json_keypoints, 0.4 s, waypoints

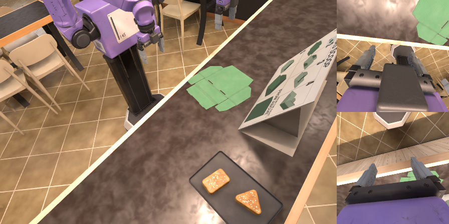R 354 -53 139, 0 0 -100, 0 100 0, 94. L 492 292 171, 0 0 -100, 0 -100 0, 94. Base. Camera 981 -463 647, -52 34 -78, 69 71 -15
{"right": {"points": [354.4, -53.3, 259.3, 354.5, -110.3, 139.3, 354.4, 3.7, 139.3]}, "left": {"points": [491.8, 291.8, 291.2, 491.8, 234.8, 171.2, 491.8, 348.8, 171.2]}, "base": [0.0, 0.0, 0.000]}

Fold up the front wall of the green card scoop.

{"base": [-2.1, 0.0, 0.021]}
